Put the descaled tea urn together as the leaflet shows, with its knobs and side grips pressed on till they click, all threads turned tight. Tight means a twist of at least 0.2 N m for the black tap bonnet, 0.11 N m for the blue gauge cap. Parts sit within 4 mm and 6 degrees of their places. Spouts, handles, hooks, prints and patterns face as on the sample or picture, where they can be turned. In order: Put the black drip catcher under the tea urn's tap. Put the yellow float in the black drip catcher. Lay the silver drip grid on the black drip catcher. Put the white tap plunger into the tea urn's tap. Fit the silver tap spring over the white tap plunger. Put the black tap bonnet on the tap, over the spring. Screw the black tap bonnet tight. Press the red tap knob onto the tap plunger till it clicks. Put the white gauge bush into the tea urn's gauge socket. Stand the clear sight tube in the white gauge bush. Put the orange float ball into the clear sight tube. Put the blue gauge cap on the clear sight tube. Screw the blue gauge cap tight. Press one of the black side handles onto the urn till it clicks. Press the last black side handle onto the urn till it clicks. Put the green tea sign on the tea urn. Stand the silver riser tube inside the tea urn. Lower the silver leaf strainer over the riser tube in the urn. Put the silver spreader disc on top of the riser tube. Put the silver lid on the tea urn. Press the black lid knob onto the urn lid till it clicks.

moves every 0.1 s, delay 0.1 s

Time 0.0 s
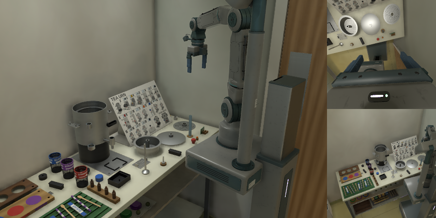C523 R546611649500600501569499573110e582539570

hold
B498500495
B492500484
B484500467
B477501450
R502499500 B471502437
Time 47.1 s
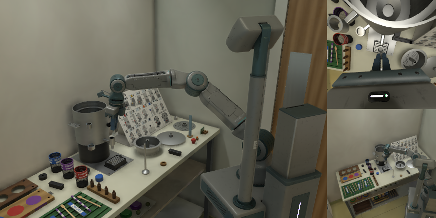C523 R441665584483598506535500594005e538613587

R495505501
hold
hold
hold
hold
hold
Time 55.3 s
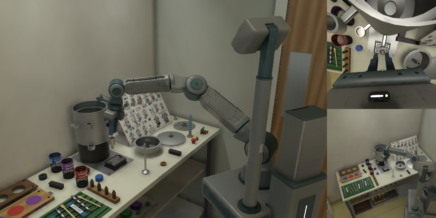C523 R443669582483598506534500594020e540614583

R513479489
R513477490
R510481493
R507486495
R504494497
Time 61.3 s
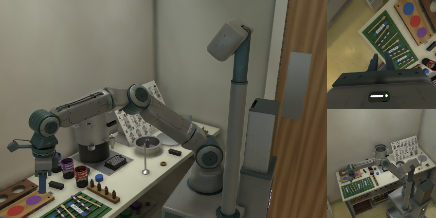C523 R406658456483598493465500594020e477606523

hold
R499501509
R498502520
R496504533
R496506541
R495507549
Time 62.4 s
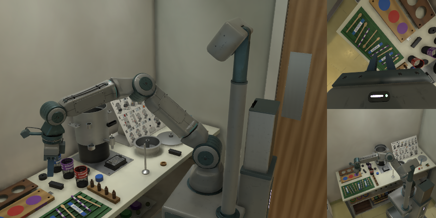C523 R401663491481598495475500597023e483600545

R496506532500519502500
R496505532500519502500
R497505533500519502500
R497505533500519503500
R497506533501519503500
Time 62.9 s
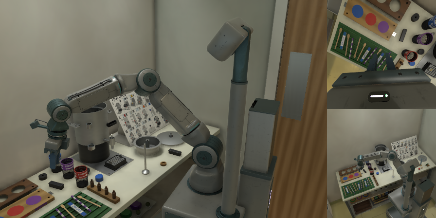C523 R398666508477597502509500600023e488596549

R496505533501519502500
R497505532501518502500
R497506533501518502500
R497506533501519502500e501501506
R496506533501519502500
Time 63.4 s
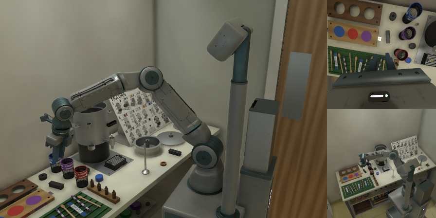C523 R396669525475596511542500591023e490595551

R497507532501519502500
R498508532502519502500
R498509531502518501500
R497510532502518501500
R497511531502519501500
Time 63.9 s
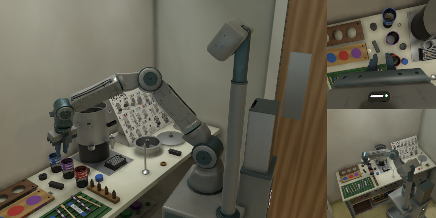C523 R394673541478595521570501572023e488597552

R497511531502519502500
R497513531502518502500
R497515532502517501500
R495521536501513501500
R494528541501507500500e489518518
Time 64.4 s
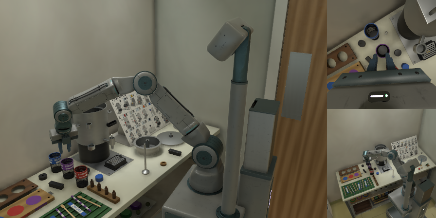C523 R391679556483594529588501548023e485601553

R494534541e489521521
R494537535
R494534525
R496529518
R497522511
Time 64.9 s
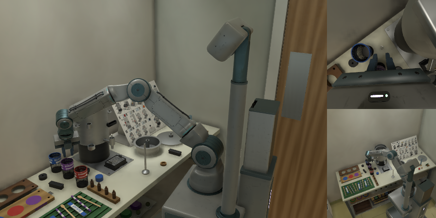C523 R387698575485594531591500542023e477612562

R498515507
R499507503
hold
hold
hold
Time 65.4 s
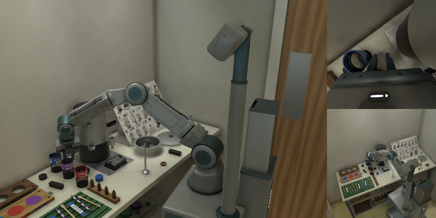C523 R386703578485594531591500542023e476615563

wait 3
R499506502500500501500
R498513504
R498517505
R498515505
R498510503
R499506502
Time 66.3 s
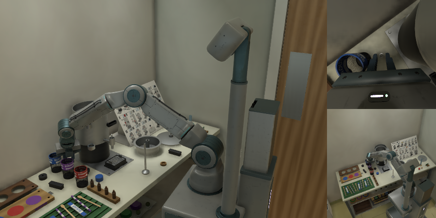C523 R385710580484594531591501542023e474618564

hold
hold
R500500500500500500488
R500500500
hold
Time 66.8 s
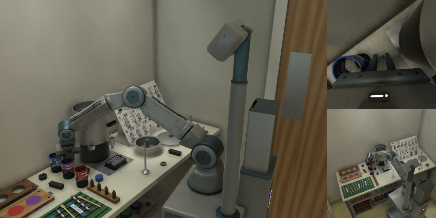C523 R385711580484594531591501542013e474619564

R500500500500500500497
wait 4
R501490499
R501479497
R504466491501499500500e511482496
R506460483502498500500e514476492
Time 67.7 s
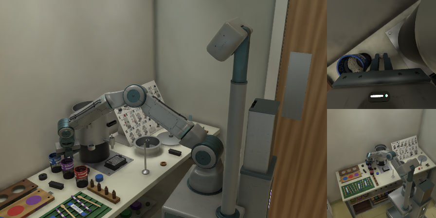C523 R385705579484594531591501542013e476614563

R510455477503497500500e518470486
R514453472504496500500e521468483
R519454471503495500500
R525457473502493500500
R534463478501491500500
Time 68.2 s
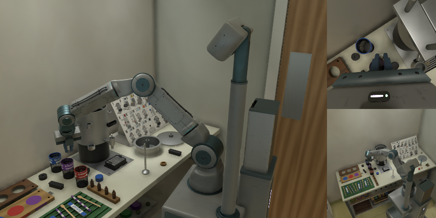C523 R393682566481592535587499549013e489598556

R541468484500490500500
R548475495499489500500
R550481507498488499500
R551486519498488498500
R548488526498487498500
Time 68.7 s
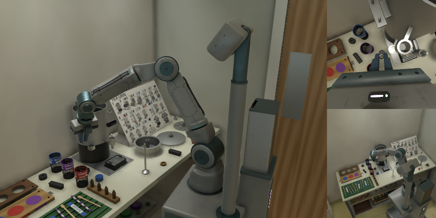C523 R416668564474592530576500565013e515580552

R544491531497487499500
R539493534497488499500
R532497532498490499500
R525502526499492499500
R516507516499495499500
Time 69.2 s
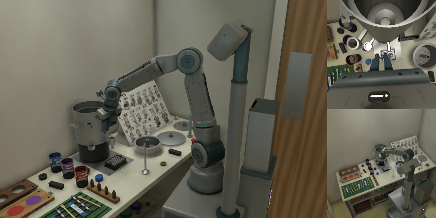C523 R436665581471593522561501579013e532575549

R508510509500497499500
R503507503
R501503501
hold
hold
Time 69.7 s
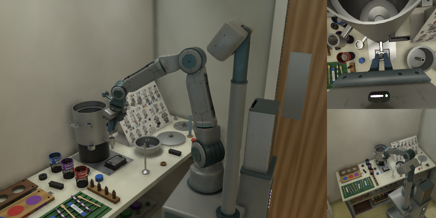C523 R439668584471593520558500582013e533575550

hold
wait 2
R500500500497500497500
R500500500495500493500
R499500500493500490500e490508522
R500500500492500488500
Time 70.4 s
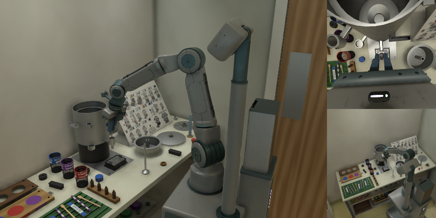C523 R439668584475595517558500582013e531576553

R500500501491500488500
R500500500492500489500
R500499499493500491500
R500499499495500494500
R500500500497500497500
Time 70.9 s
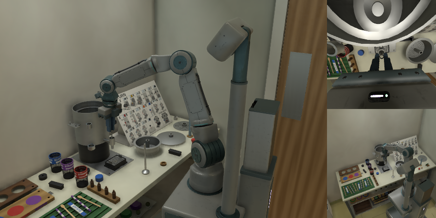C523 R439667584495600504558499582013e523581564

hold
hold
hold
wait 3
R499501501501500499500
R498502502502500498500
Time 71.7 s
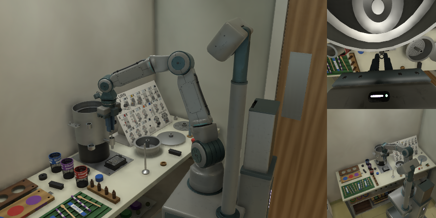C523 R439668584498600502558499582013e522582565

R496503503503500498500
R496503503503500498500
R498503502502500499500
R500503500
R501502500
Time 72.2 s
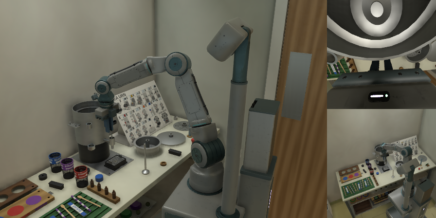C523 R438669585501600506558495582013e519583566

R501502500
R500503500
R500503500
R500504500
R500506500
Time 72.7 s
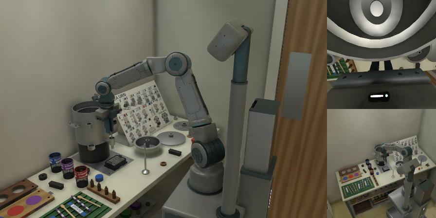C523 R438670585500600506558495582013e519583566

R500499500
hold
hold
hold
hold
R500500500
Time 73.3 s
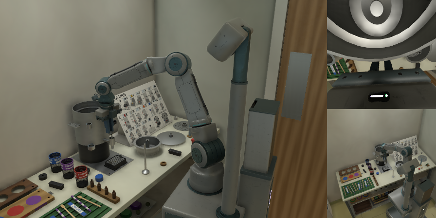C523 R438670585501600506558495582013e519583566

hold
R500501500
R500502500
R500504500
R500506500
R500506500
R501506500
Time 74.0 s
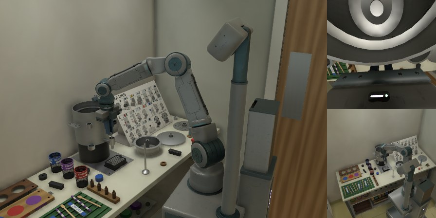C523 R438671585500600506558495582013e519584566

R500500500
hold
hold
hold
hold
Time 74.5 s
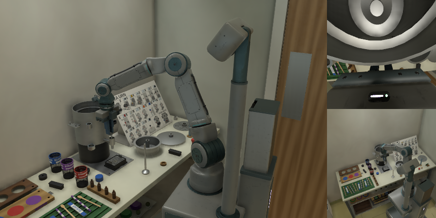C523 R438671585501600506558495582013e519584566

hold
hold
R501502500
R501505500
R501507500
R500500500500500500500
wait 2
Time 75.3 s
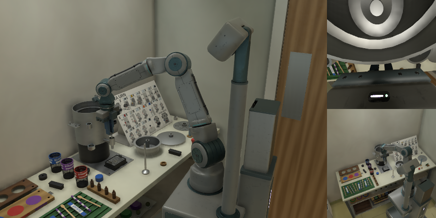C523 R438671585500600506558495582013e519583566

hold
hold
hold
hold
R501499500500500499500
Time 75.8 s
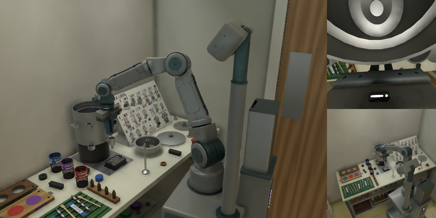C523 R438671585500600506558495582013e519583566

hold
R500499501
hold
R500501500
R500504500
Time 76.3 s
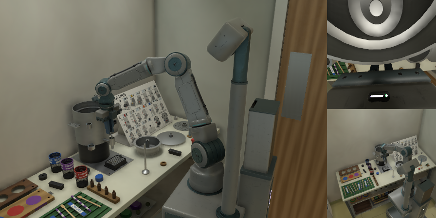C523 R438671586501600506558494582013e519584566

R500506500
R500500500
hold
hold
hold
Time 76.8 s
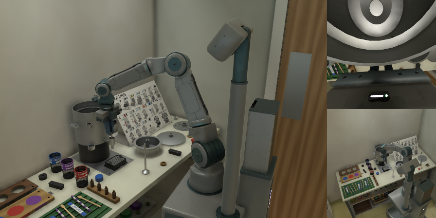C523 R438672585501600506558494582013e519584566

hold
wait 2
R501502500
R501504500
R501506500
R500500500
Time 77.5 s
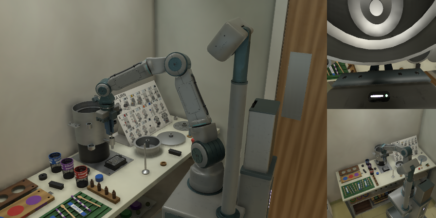C523 R438672585501600506558494582013e519583566

hold
hold
hold
hold
hold
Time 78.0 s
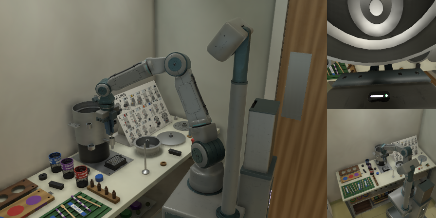C523 R438672585501600506558494582013e519584566

hold
R500502501
R500504501
R500507500
R500508500
R500500500
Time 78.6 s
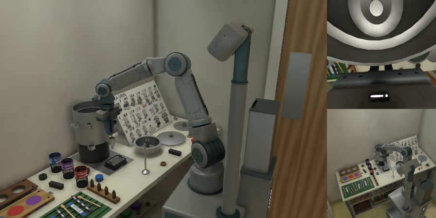C523 R438672585501600507558494582013e518584566

hold
hold
hold
hold
hold
hold
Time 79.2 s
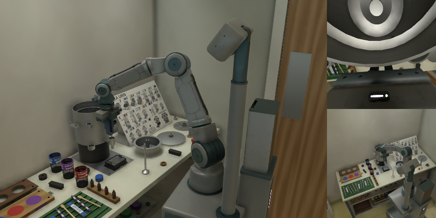C523 R438672585501600506558494582013e518584566

R501499500
R501498500
hold
R500500499
R500503499
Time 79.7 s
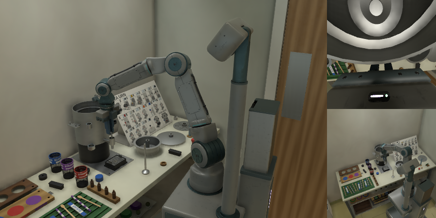C523 R438671585501600506558494582013e519583566

R500505500
R500506500
R500500500
hold
hold
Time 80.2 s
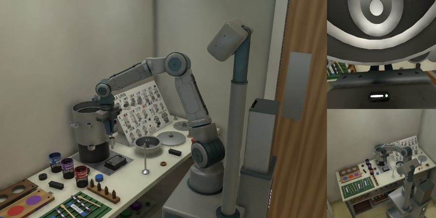C523 R438672585501600506558494582013e519584566

R501500500
hold
hold
R501500500500500501500
R501499500503500505500
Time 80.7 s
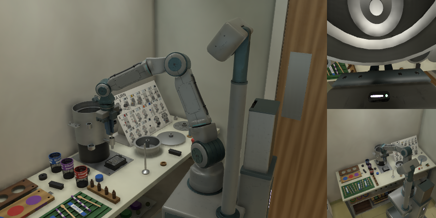C523 R438672585501600506558494582013e519583566

R502499499505499510500
R502498498506499512500
R502498499507500513500
R501499499507500513500
R502499499507500513500
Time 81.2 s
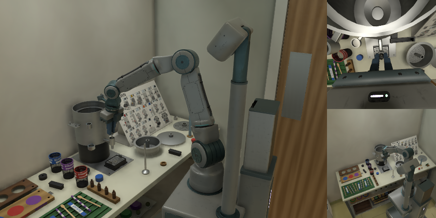C523 R439671585480597516558498582013e528577556

R502499499505500510500
hold
hold
hold
hold
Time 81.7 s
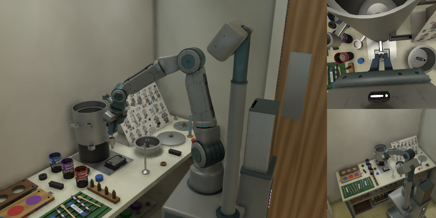C523 R440671585471594520558500582013e532576552

hold
hold
hold
R499502499
R499505499
R499506499
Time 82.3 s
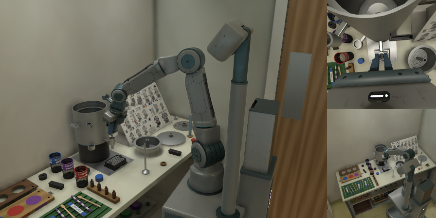C523 R439671584471594520558500582013e531576552

R500506500
R501499500
hold
hold
hold
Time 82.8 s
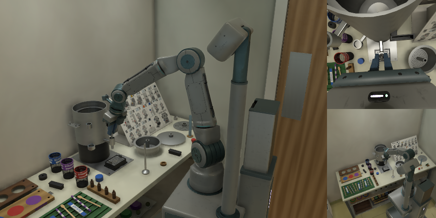C523 R439672584471594520558500582013e531576552

hold
hold
R500496500
R500492500
R500490500
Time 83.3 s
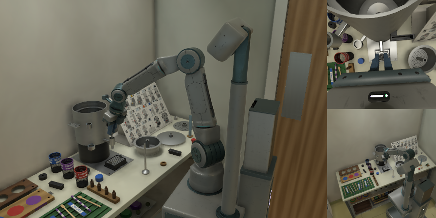C523 R439670584471594520558500582013e532576551

R500490500
R500492500
hold
R500499500
hold
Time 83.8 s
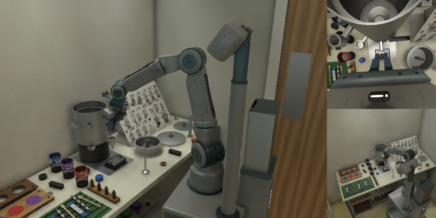C523 R439667584471594520558500582013e533575550

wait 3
R500501500
R500503500
R500505501
R500506500
R500505500
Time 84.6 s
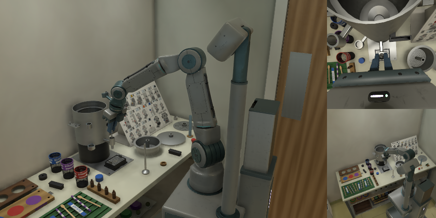C523 R439668584471594520558500582013e532575550

R500504500
R500503501
R500502500
R500503500
R500504500
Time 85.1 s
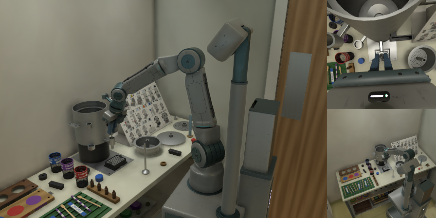C523 R439670584471594520558500582013e531576551

R500506500
R501506500
R501506500
R500505500
R500505500
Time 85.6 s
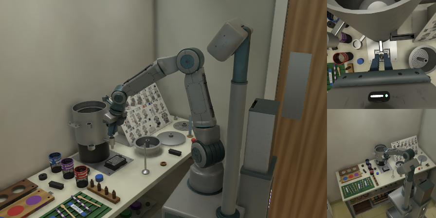C523 R439673584471594520558500582013e530576552

R500504500
R500503500
R500502500
R500503500
R500503500
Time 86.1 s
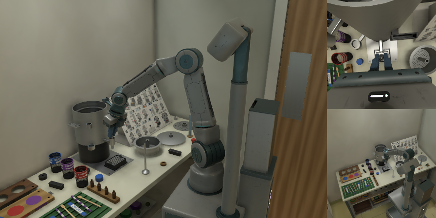C523 R439675584471594520558500582013e530577553

R500502500
R500501500
hold
hold
hold
R500500500500500500509
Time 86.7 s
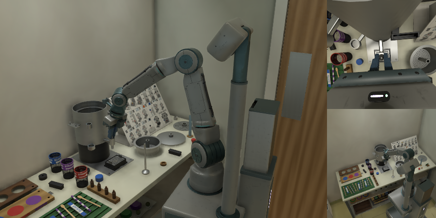C523 R439676584471594520558500582013e529577553

hold
hold
hold
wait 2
R502492497
R501485494
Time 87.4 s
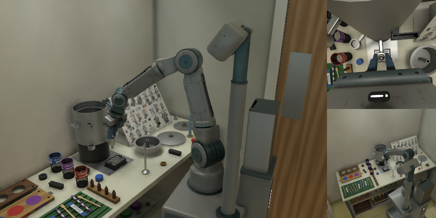C523 R439675584471594520558500582022e530576553

R494482486500502500500
R484486479500503500500
R472491472500504500500
R464495467500505500534
R457501466500505500500
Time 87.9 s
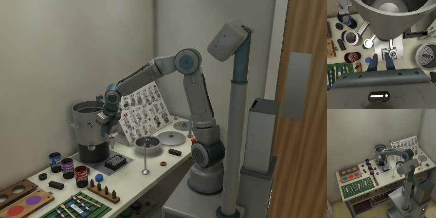C523 R430668572472594522562500578022e525577551

R453505467500505500500
R451509472501505500500e454520512
R449512476501505500500
R448514480500504501500
R447516484500504501500
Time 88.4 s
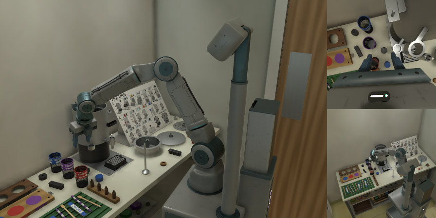C523 R407672558475594524569500573056e506585554

R447519488500504501500
R447523491500504500500
R450528494500503500500
R452532497500503501500
R457535500500503501500
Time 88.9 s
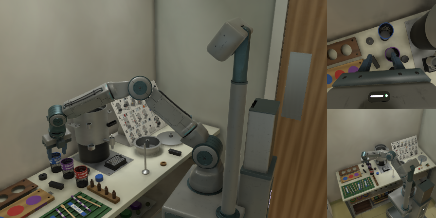C523 R378686551477594526574500567056e476610551

R462537502500503501500
R470536503500502501500
R478531504500502501500
R487523505
R493515505
